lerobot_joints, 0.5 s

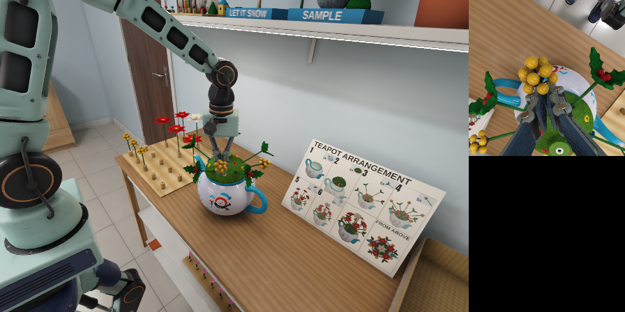R joints -18 19 -30 111 10 53 114, 463 -57 267, 0 -2 -100, -76 65 -1, 2. Torso joints 386. Base. Camera 136 -513 666, 54 65 -53, 78 -62 4
{"j1.pos": -18.5, "j2.pos": 19.3, "j3.pos": -29.7, "j4.pos": 110.6, "j5.pos": 10.3, "j6.pos": 52.8, "j7.pos": 114.2, "grip.pos": 2, "t1.pos": 385.7, "forward.pos": 0.0, "left.pos": 0.0, "turn_left.pos": 0.0}

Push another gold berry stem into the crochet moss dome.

{"j1.pos": -16.9, "j2.pos": 20.4, "j3.pos": -29.8, "j4.pos": 110.9, "j5.pos": 12.0, "j6.pos": 51.8, "j7.pos": 113.5, "grip.pos": 0, "t1.pos": 385.7, "forward.pos": 0.0, "left.pos": 0.1, "turn_left.pos": 0.0}
